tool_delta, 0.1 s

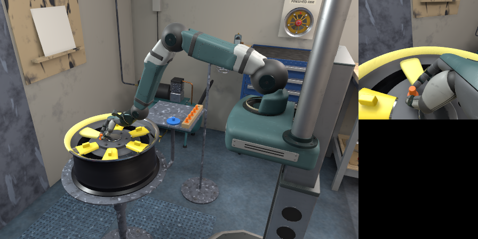R -337 640 1054, -60 75 -29, -43 0 90, 11, tips 16 28 124, 15 63 125, 6 45 63. Base. Camera 698, 1 46 89, 100 -2 0

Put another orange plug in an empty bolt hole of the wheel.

R500500500500500500503t500499501i500504500m500499506 B500500500
